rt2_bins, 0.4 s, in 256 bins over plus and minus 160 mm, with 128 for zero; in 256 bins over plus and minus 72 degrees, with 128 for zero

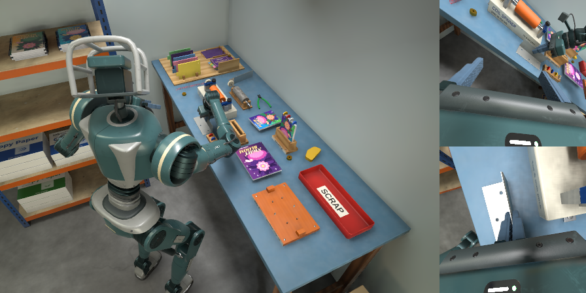R 563 63 857, 20 32 -92, 85 -52 0, 2. L 396 278 959, 77 -41 -49, -27 -91 32, 110. Base. Camera -421 -714 1898, 58 41 -71, 58 -82 0

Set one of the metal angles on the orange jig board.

0 127 129 151 128 128 128 255 128 128 148 128 128 128 91 128 128 128
